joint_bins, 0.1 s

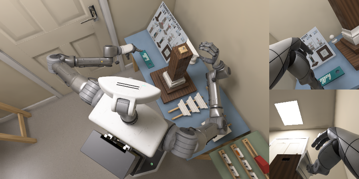R joints 32 30 -30 79 -2 68 81, 603 -110 1116, -11 99 13, 12 -12 99, 52, tips 13 17 134, 25 86 135, 7 86 136, -12 87 132. L joints 10 76 -45 122 13 -16 50, 540 302 859, 31 -21 -93, -76 53 -37, 71, tips 9 10 133, 17 -108 136, 7 -47 80, -11 -44 71. Torso joints 718. Base. Camera -39 -141 1997, 27 25 -93, 51 -86 -8

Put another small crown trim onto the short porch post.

128 128 128 128 128 128 128 132 128 128 128 128 128 128 128 128 128 128 128 128 128 128 128 128 128 128 128 176 128 128 128 128 128 128 128 128 128 128 128 128 128 128 128 128
